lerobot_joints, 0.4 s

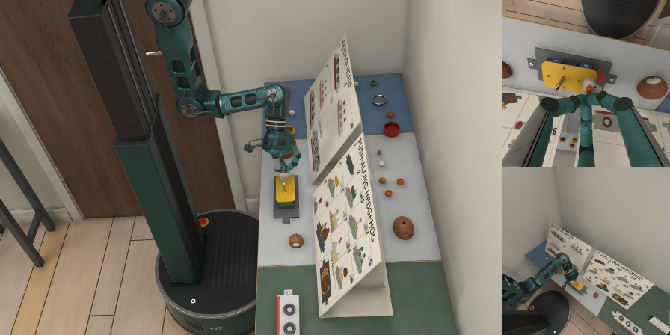R joints 8 -7 111 -41 -102 -86, 338 -111 93, 13 -4 -99, 33 94 0, 1, tips 0 -7 150, 8 5 150, -8 4 148. Torso joints 818. Base. Camera 450 -1312 1417, -12 67 -73, 99 5 -12
{"j1.pos": 8.1, "j2.pos": -7.0, "j3.pos": 111.3, "j4.pos": -41.5, "j5.pos": -101.9, "j6.pos": -85.8, "grip.pos": 0, "thumb_x.pos": 0.0, "thumb_y.pos": -7.2, "thumb_z.pos": 150.1, "index_x.pos": 8.4, "index_y.pos": 4.9, "index_z.pos": 150.3, "middle_x.pos": -7.6, "middle_y.pos": 4.4, "middle_z.pos": 148.2, "t1.pos": 818.4, "forward.pos": 0.0, "left.pos": 0.0, "turn_left.pos": 0.0}

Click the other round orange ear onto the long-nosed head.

{"j1.pos": 8.1, "j2.pos": -6.9, "j3.pos": 111.6, "j4.pos": -41.6, "j5.pos": -103.0, "j6.pos": -86.8, "grip.pos": 0, "thumb_x.pos": 0.0, "thumb_y.pos": -5.3, "thumb_z.pos": 149.3, "index_x.pos": 4.3, "index_y.pos": 2.8, "index_z.pos": 148.3, "middle_x.pos": -4.9, "middle_y.pos": 3.0, "middle_z.pos": 148.5, "t1.pos": 817.5, "forward.pos": 0.1, "left.pos": 0.0, "turn_left.pos": 0.0}
